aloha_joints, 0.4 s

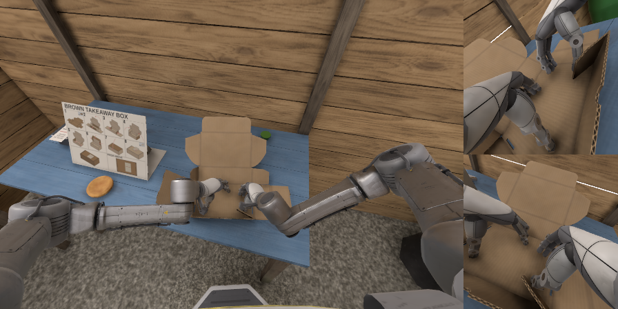R joints 54 42 -113 110 -10 -59 143, 491 -64 37, 3 35 -94, 100 -9 0, 52, tips 13 17 134, 25 86 135, 6 86 135, -12 86 131. L joints 38 39 -85 102 12 -38 55, 515 40 16, 0 -6 -100, -71 71 -4, 104, tips 9 11 133, 25 -113 134, 6 -112 135, -11 -113 132. Torso joints 870. Base. Camera 130 -3 765, 65 -3 -76, -5 -100 0
[0.672, 0.685, -1.478, 1.784, 0.202, -0.665, 0.959, 1.00, 0.009, 0.011, 0.133, 0.025, -0.113, 0.134, 0.006, -0.112, 0.135, -0.011, -0.113, 0.132, 0.948, 0.736, -1.973, 1.918, -0.179, -1.025, 2.502, 0.50, 0.013, 0.017, 0.134, 0.025, 0.086, 0.135, 0.006, 0.086, 0.135, -0.012, 0.086, 0.131, 0.870, 0.000, 0.000, 0.000]

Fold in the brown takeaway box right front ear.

[0.671, 0.677, -1.485, 1.758, 0.217, -0.647, 0.953, 0.89, 0.010, 0.005, 0.134, 0.025, -0.113, 0.134, 0.006, -0.115, 0.136, -0.011, -0.113, 0.131, 0.946, 0.747, -1.971, 1.919, -0.183, -1.020, 2.501, 0.50, 0.013, 0.017, 0.134, 0.025, 0.086, 0.135, 0.006, 0.086, 0.135, -0.011, 0.086, 0.131, 0.869, 0.000, 0.000, 0.000]
